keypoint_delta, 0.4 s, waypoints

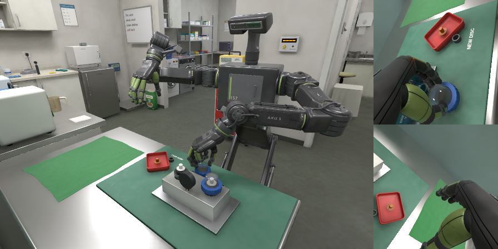R -148 210 766, 0 100 0, -52 0 -85, 96, tips 15 -12 123, 21 106 124, 4 106 125, -13 107 122, -28 104 102. L 52 415 615, 1 100 0, 100 -1 2, 32, tips 15 -24 124, 23 -70 125, 6 -72 125, -9 -40 58, -21 -41 53. Camera 1289, -1 39 92, 100 2 0

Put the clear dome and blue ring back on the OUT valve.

R500500500500500500500500500 L499422499485501500515500500t500491499i500503499m500506498r499498499l500499499
